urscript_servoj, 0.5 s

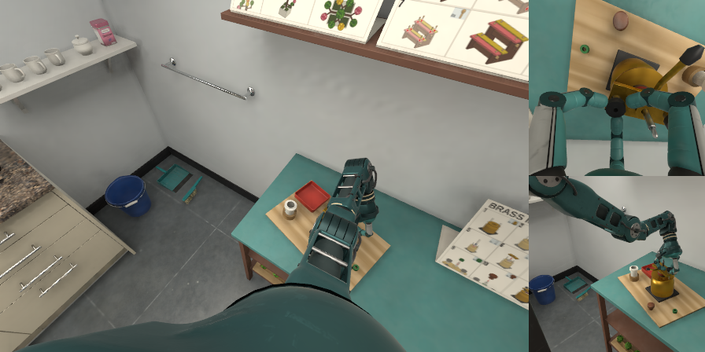R joints 8 45 42 -35 -108 -62, 556 -131 171, 0 0 -100, 65 76 0, 29, tips 0 -23 136, 20 12 135, -19 11 134. Torso joints 829. Base. Camera 101 27 918, 58 22 -78, 35 -93 0
servoj([0.1472, 0.7885, 0.7412, -0.6087, -1.8842, -1.0908])
rq_move(205)
set_thumb([0.000, -0.023, 0.136])
set_index([0.020, 0.012, 0.135])
set_middle([-0.019, 0.011, 0.134])
set_torso([0.829])
set_base([0.000, 0.000, 0.0000])

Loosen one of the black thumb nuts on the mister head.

servoj([0.1451, 0.7592, 0.8075, -0.6389, -1.8639, -1.1943])
rq_move(241)
set_thumb([0.000, -0.005, 0.126])
set_index([-0.001, -0.001, 0.120])
set_middle([0.001, -0.001, 0.120])
set_base([0.000, 0.000, 0.0001])
